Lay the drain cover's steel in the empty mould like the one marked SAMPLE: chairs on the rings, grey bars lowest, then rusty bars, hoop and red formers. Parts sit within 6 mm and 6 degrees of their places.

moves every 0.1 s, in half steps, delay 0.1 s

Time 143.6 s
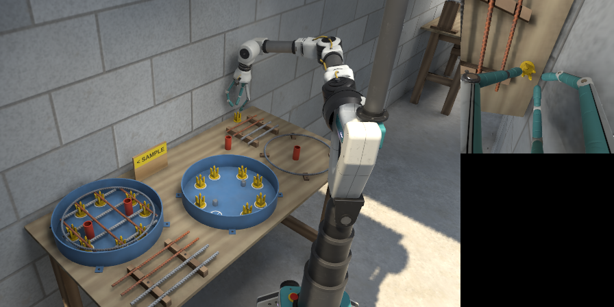C535 R512751705485598511437482576033t500462699i514508700m487508699e601659656

hold
hold
R502496496
hold
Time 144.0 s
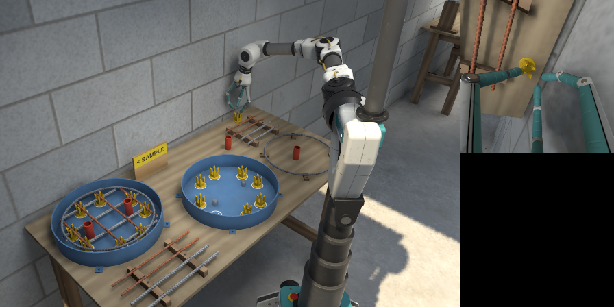C535 R512752706485598512437481576033t500462699i514508700m487508699e601659656

hold
R501494494
hold
R501494494
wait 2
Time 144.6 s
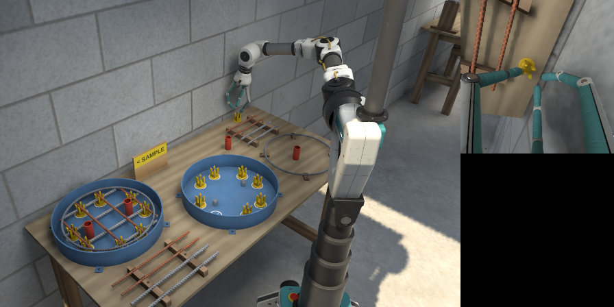C535 R512752706485598512437481576033t500462699i514508700m487508699e601659656

R503526494
R503554490
R503570490
R503562494
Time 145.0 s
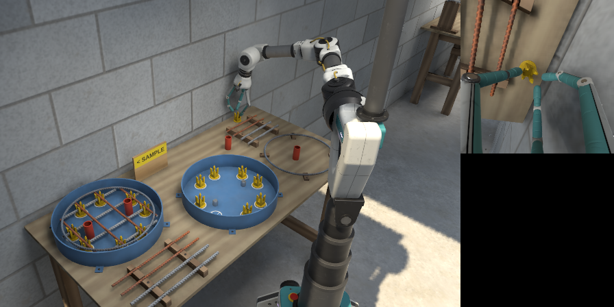C535 R512758705485598512437481575033t500462699i514508700m487508699e600659656

R504538498
hold
hold
hold
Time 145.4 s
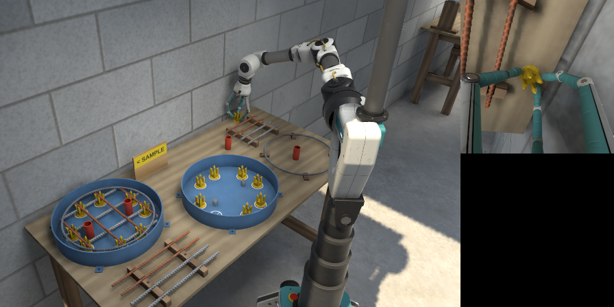C535 R512765705485598512437481576033t500462699i514508700m487508699e598661656

Rt500507501i494496500m506497500
hold
Rt500508500
Rt500509500
Rt500510499i498499499
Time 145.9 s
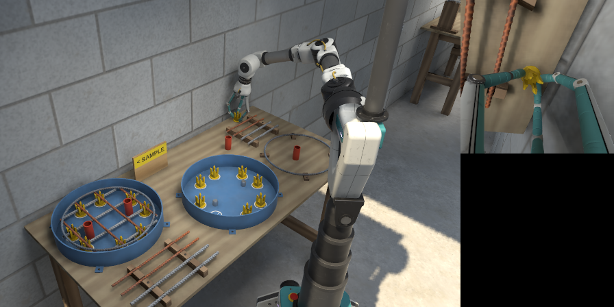C535 R512765705485598512437481576020t500470700i509505700m492505700e598661656

R500498496t500510499i497498499m500498500
Rt500512498i496496499m500496500
Rt500513497i496493498m501494499
Ri496490497m502491498
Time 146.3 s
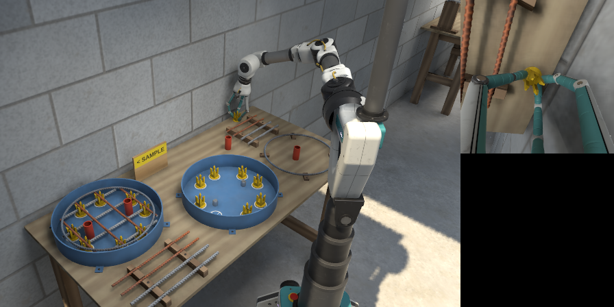C535 R512765705485598512437481576018t500474700i507508700m491507700e598661656

Ri496487496m503489497
Rm504487496
hold
hold
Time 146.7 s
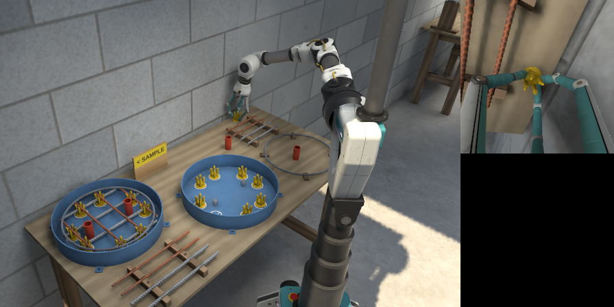C535 R512765705485598512437481576017t500473700i507505699m492505700e597661656

R503472492
R501444486
R497418462500500500500
R494410431e530492499
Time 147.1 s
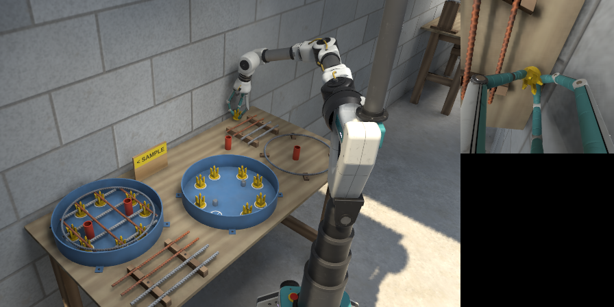C535 R512760704485598512437481575017t500472700i507505699m492504699e599660656

R488422403498498498500
R486440384
R485460374496496496500
R483472368496496496500
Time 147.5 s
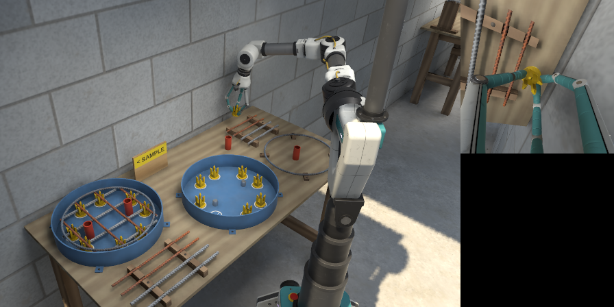C535 R509747687485598512437482575017t500472700i507505699m492504699e605658656

R483484366496496496500
R483490366496496496500
R485494366494496495500
R483496366494496497500
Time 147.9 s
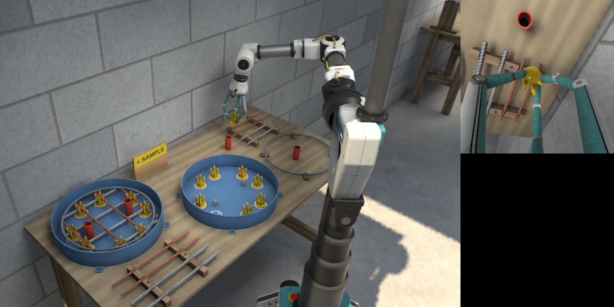C535 R506745661488599509434485574017t500472700i507505699m492504699e603657656

R483498366494494497500
R483498366494494497500
R483496366494494495500
R483498366
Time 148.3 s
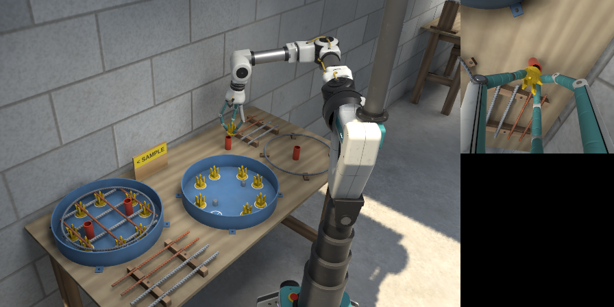C535 R503745637489599506431488572017t500472700i507505699m492504699e596659657

R483496366496496496500
R483498366496496496500
R483496366494494495500e418518495
R483498366
